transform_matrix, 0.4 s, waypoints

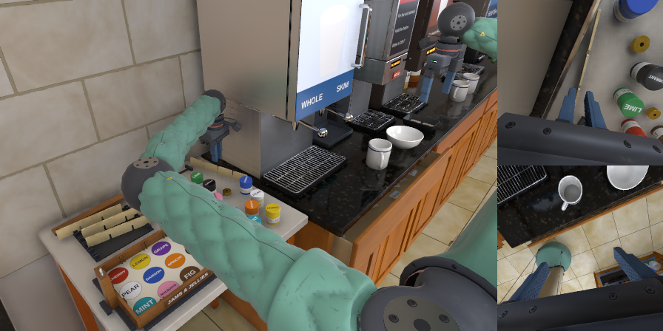R 508 -539 329, 0 0 -100, 0 -100 0, 110. L 966 -22 73, 0 0 -100, -40 92 0, 16. Base. Camera 6 503 717, 70 -48 -53, -58 -82 -2
right matrix: 1.000 0.000 -0.002 0.508 0.000 -1.000 0.001 -0.539 -0.002 -0.001 -1.000 0.329; gripper: 0.110
left matrix: -0.915 -0.403 -0.002 0.966 -0.403 0.915 0.000 -0.022 0.002 0.001 -1.000 0.073; gripper: 0.016
base: 0.000 0.000 0.000

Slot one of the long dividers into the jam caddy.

right matrix: 1.000 0.000 -0.001 0.508 0.000 -1.000 0.000 -0.539 -0.001 0.000 -1.000 0.329
left matrix: -0.915 -0.403 -0.002 0.967 -0.403 0.915 -0.001 -0.021 0.002 0.000 -1.000 0.031
